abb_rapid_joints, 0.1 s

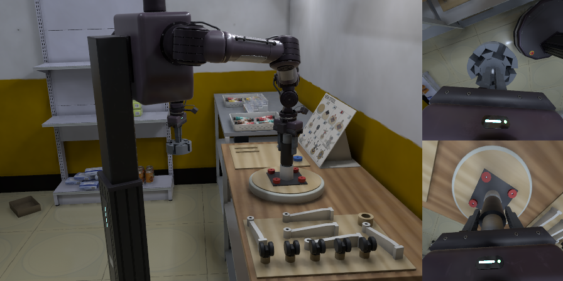R joints 84 8 -113 62 -66 5 134, 545 -53 169, 0 -1 -100, 21 -98 1, 56. L joints 76 91 -119 113 -49 -16 -121, 278 420 130, 0 0 -100, -73 -68 0, 9. Torso joints 849. Base. Camera -400 -1264 693, 43 85 -30, 89 -46 -3
T_ROB_R: MoveAbsJ [83.7,8.1,-113.0,62.1,-66.1,5.1,134.3], vmax, fine, tool0;
T_ROB_R: g_MoveTo 56.4;
T_ROB_L: MoveAbsJ [75.8,90.9,-118.5,113.0,-49.5,-15.6,-120.5], vmax, fine, tool0;
T_ROB_L: g_MoveTo 8.8;
Set_torso [848.9];
Set_base [0.0,0.0,0.0];

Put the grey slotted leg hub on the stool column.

T_ROB_R: MoveAbsJ [83.6,8.1,-113.0,62.1,-66.1,5.0,134.4], vmax, fine, tool0;
T_ROB_R: g_MoveTo 65.3;
T_ROB_L: MoveAbsJ [75.9,91.0,-118.4,113.1,-49.7,-15.6,-120.5], vmax, fine, tool0;
T_ROB_L: g_MoveTo 0.0;
